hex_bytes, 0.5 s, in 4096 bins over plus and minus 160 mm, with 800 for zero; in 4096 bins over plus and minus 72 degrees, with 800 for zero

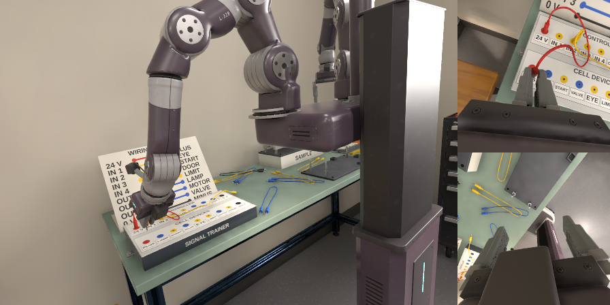R 452 58 1151, 0 100 0, 99 0 -17, 94. L -259 293 605, -46 75 47, 71 0 70, 11. Base. Camera 1240, -3 22 98, 99 12 0

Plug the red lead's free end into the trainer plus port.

8047FB8018008008000007B481AA2B80480B800FFF800800800
